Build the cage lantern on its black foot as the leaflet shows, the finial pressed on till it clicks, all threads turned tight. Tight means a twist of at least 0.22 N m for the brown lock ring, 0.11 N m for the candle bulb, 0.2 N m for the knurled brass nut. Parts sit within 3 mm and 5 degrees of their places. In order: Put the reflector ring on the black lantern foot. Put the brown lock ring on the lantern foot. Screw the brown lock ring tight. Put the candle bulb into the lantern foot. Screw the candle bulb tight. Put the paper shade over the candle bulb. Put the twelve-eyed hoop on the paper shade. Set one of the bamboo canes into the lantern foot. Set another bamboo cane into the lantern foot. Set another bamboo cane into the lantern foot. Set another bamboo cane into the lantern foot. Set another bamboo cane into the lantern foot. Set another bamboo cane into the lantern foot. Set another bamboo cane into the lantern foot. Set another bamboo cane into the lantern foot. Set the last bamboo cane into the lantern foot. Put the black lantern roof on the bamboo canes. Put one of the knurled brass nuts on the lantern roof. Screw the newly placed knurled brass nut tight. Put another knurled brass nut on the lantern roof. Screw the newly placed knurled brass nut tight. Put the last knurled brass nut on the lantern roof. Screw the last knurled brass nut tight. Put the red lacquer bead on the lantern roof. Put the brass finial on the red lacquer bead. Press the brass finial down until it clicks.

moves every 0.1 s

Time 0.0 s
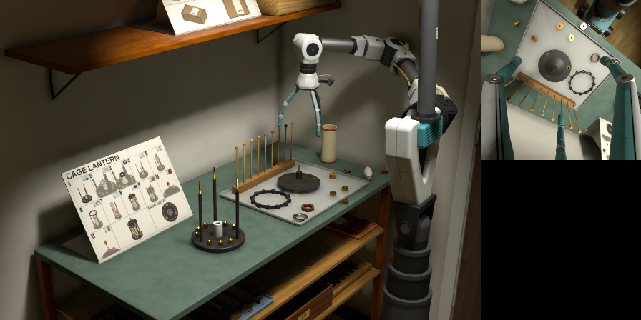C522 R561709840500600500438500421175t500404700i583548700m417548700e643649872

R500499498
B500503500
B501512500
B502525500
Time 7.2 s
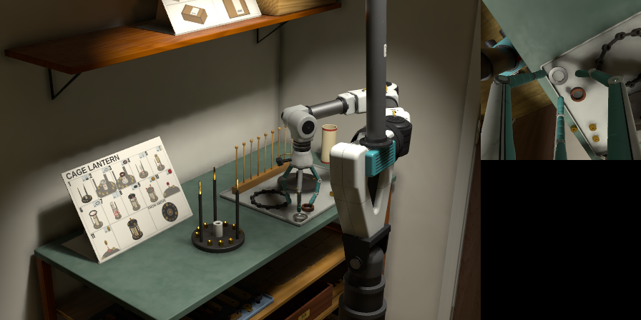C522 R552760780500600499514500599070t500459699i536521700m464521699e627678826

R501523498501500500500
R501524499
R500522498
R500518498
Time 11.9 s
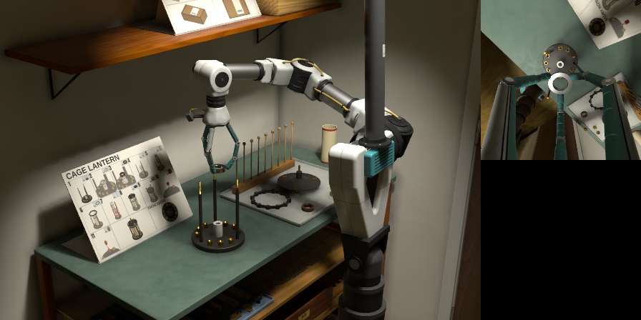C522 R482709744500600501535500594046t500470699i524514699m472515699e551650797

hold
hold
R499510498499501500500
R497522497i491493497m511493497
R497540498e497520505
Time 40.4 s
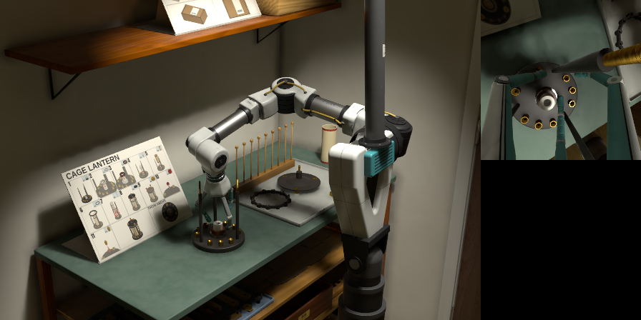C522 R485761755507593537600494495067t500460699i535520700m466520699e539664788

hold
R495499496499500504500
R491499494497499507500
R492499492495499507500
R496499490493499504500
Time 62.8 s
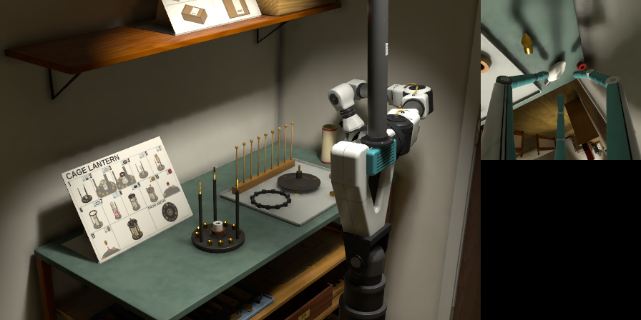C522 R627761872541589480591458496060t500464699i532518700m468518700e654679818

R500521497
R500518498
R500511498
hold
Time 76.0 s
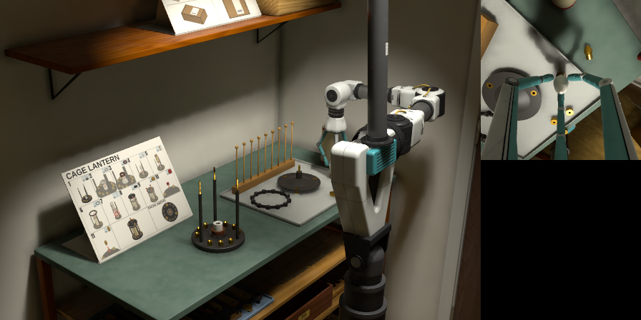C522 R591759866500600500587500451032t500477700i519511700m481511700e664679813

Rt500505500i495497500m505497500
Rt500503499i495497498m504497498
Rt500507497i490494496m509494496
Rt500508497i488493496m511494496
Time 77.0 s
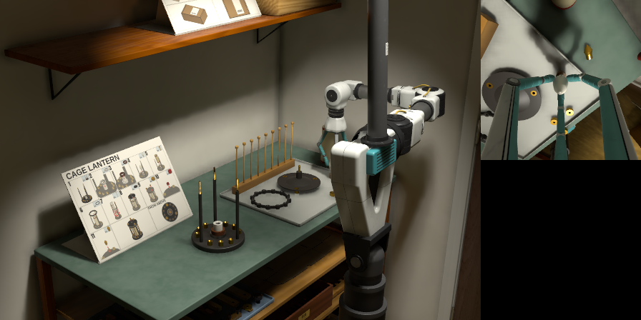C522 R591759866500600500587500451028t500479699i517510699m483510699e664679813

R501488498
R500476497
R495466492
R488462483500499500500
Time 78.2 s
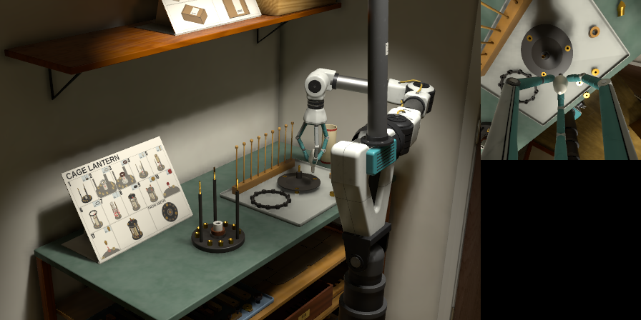C522 R566740834500600501589500455028t500479699i517510699m483510699e653675818

R454483439499498500500
R453483440499498500500
R453483439499498500500
R452483440500498500500
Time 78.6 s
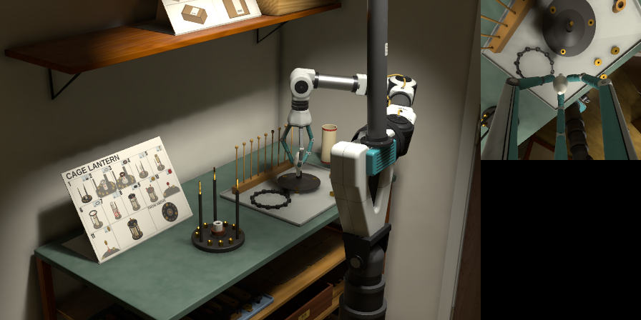C522 R550735814500600500590500457028t500479699i517510699m483510699e638671823

R451482440500498501500e442487508
R450482441500498501500e438483504
R450481442500498501500
R450481443499498500500
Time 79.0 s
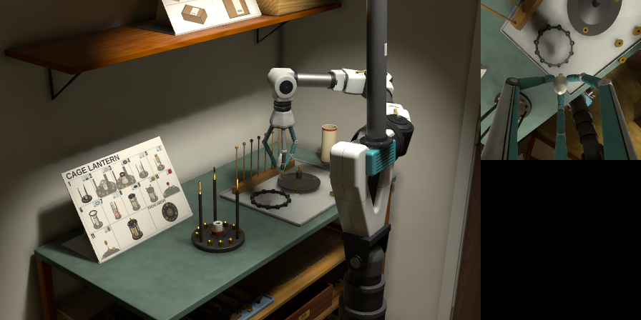C522 R534729796500600501591500459028t500479699i517510699m483510699e616666826

R449481443499498500500
R448481444499498500500
R448480444500498501500
R449480444500498501500e433482477
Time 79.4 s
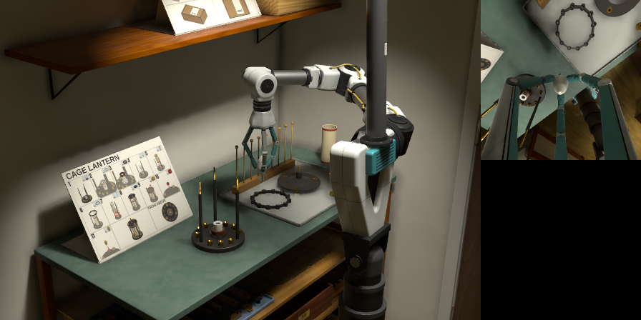C522 R519724780501600500592499461028t500479699i517510699m483510699e592661822

R449480444500498501500
R448482445
R447489444500498500500
R448498445
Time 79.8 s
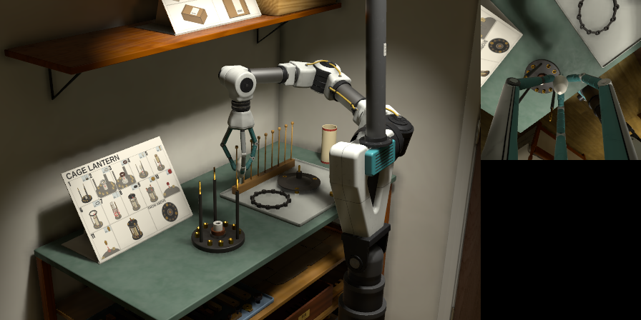C522 R501718763500600500593500463028t500479699i517510699m483510699e569655812

R452517449500498501500
R459535456500498501500
R471548468
R482553479
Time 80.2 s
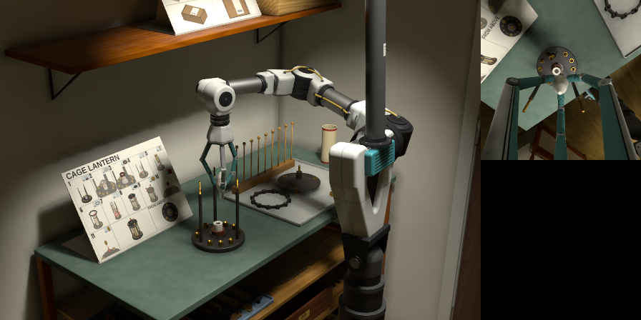C522 R484727746501600500594499465028t500479699i517510699m483510699e552659801

R491546489
R497536495
R499521497
hold
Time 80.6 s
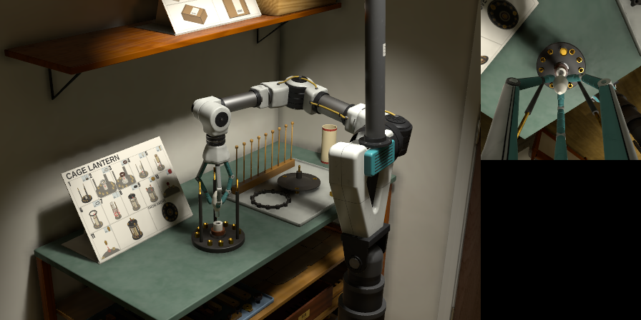C522 R482740743500600500594500465028t500479699i517510699m483510699e549666800

hold
hold
hold
R502503500499500502500
R503506500499500503500
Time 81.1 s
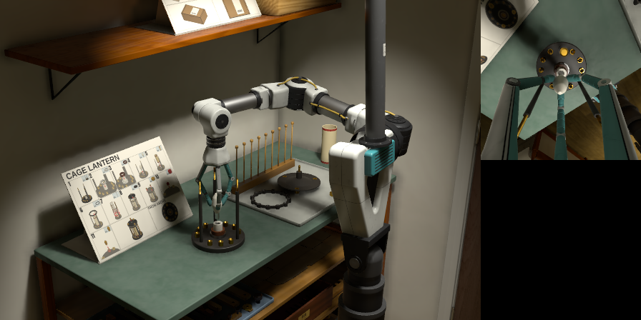C522 R482741743500600500594500465028t500479699i517510699m483510699e550666801

R504510500
R502512500
R501513499
R500513499
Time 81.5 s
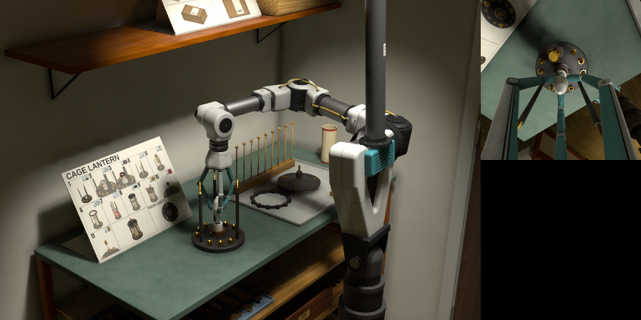C522 R482745744497600499594502465028t500479699i517510699m483510699e551669802

R501509498
hold
hold
R500499499i492494497m511493496
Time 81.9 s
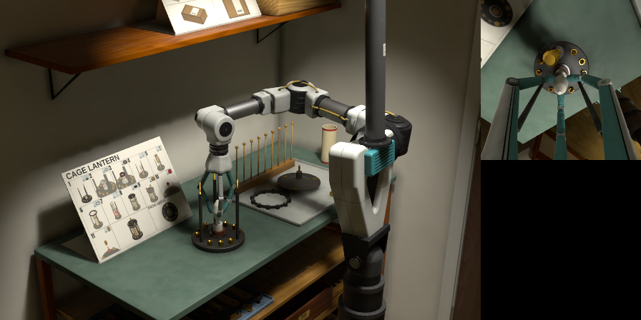C522 R482748743498600499594502465028t500479699i517510699m483510699e551670802

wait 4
R500499500
hold
hold
Rt500504499i496497499m505497498
R500498500t500499500i500500501m501500500
Ri501500500m499500500
Rt500498500i502501500m499500500
Rt500498500m499500500
R500499499501498500500t500497500i503501500m499501500
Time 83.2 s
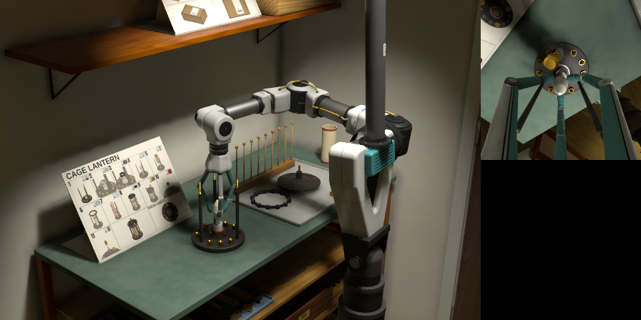C522 R482747744498600499594502465033t500476699i519511699m480512700e551670802

R501499502503486499500t500492500i508504500m492505499e499494498
R503499506506473498500t500491500i510506500m489507499
R504499509508462497500t500493500m492505500
R503499509509460496500m497501500
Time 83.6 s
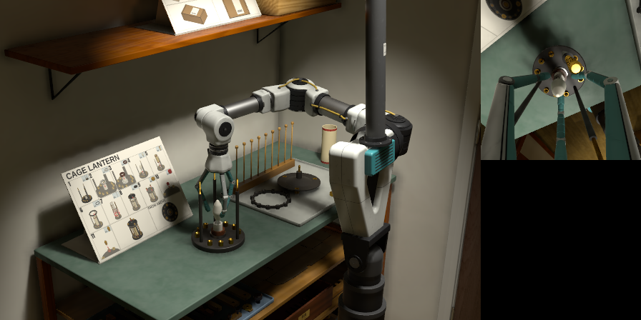C522 R483747746499600504599502488055t500467699i529516700m470518699e551668801

R496499508508468500500
R489497505506482504500
R490498503503500505500m501500500
R495498500500516504500
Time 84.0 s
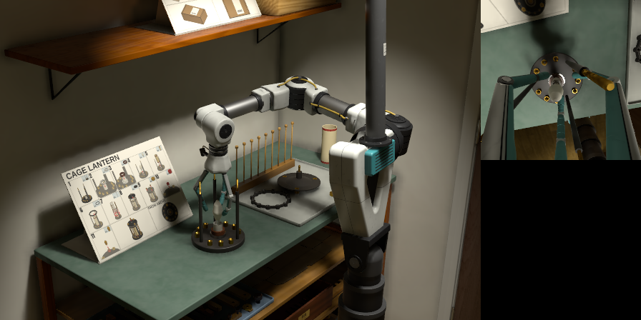C522 R481747749496599511599503514058t500466699i530517699m468520700e550666800

R499499499499526503500
R500499498498531503500m503494500
R501499498499532503500m503491500
R501499498499532503500
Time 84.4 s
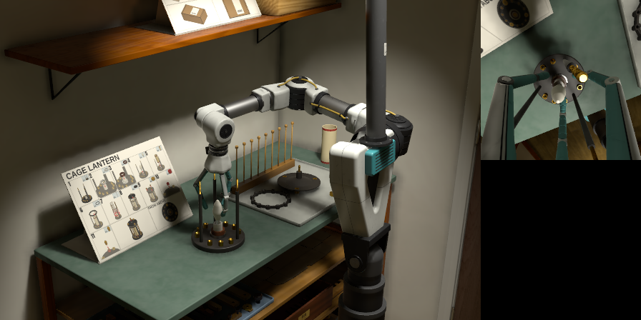C522 R481747749496599510599506484059t500466699i530517699m468524700e550666800

R500499499499532503500m504488499
R500499500499533503500m504487499
R500499501499533503500m506486498
R501499502500533503500m508486498
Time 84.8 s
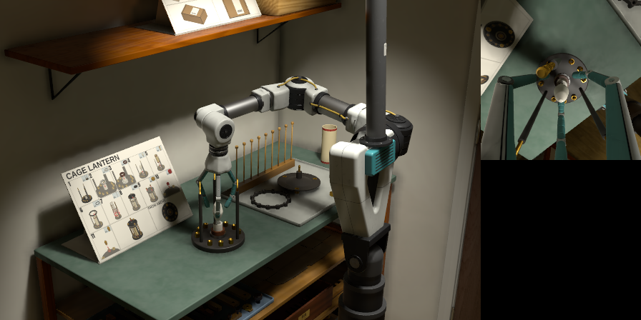C522 R481747749496599511587508451060t500466699i530517699m465520701e549666800

R502499502500533503500m510488497
R501499502500531503500m512491497
R496500498498522504500
R492500494496509505500m511495498
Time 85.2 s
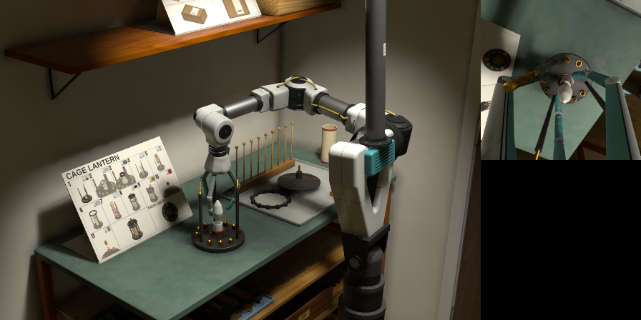C522 R481747749497599511566511425054t500466699i530517699m469510699e549666800

R494500488495485503500m509498498
R500500485495463498500m504503500
R508500488497447493500m496508501
R513500494500440490500m494509502
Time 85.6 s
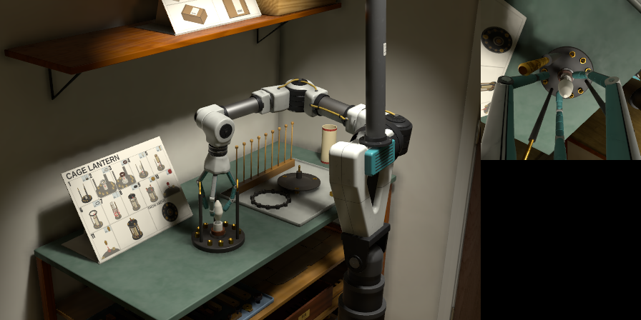C522 R480748745495600505584507447051t500466699i530517699m475511698e550669801

R512499503504439491500m494508501e499498499
R507497510507443493500m497503501
R497497511507458499500m499500500
R489497508506476503500
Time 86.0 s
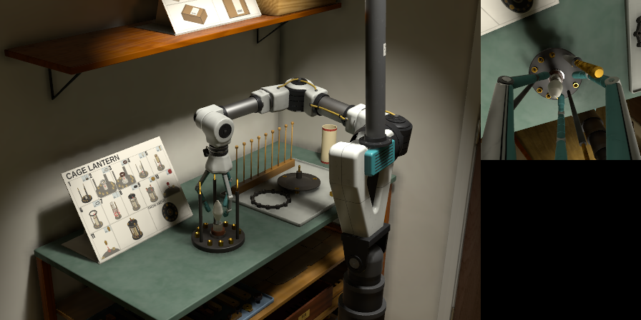C522 R483747747500600508600500503056t500466699i530517699m470518699e550667801

R489498504503499505500
R494498500501516505500
R499499499499526504500
R500499498498530503500m503493500
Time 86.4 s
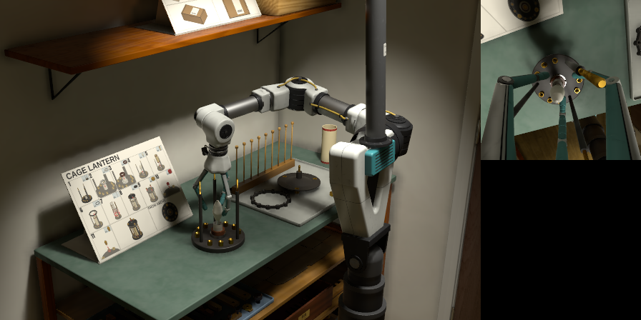C522 R481747749495599511600505502059t500466699i530517699m469524700e550667801

R501499498498532503500m503491500
R500499498498532503500m503489499
R500499499499533503500m504488499
R500499500499533503500m505486499
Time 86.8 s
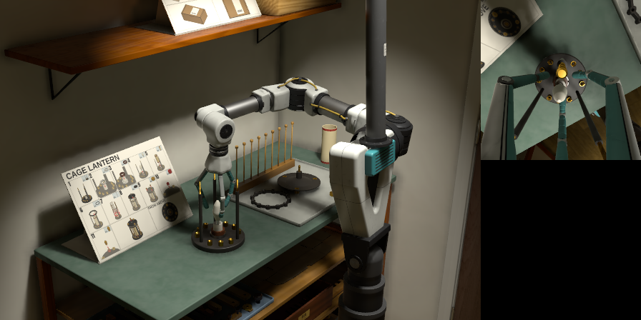C522 R481747749496599510596507472059t500466699i530517699m467524700e550667801

R500499501500533503500m506486498
R501499502500533502500m508487498
R502499502500533502500m511489497
R501498502500531503500m512492497
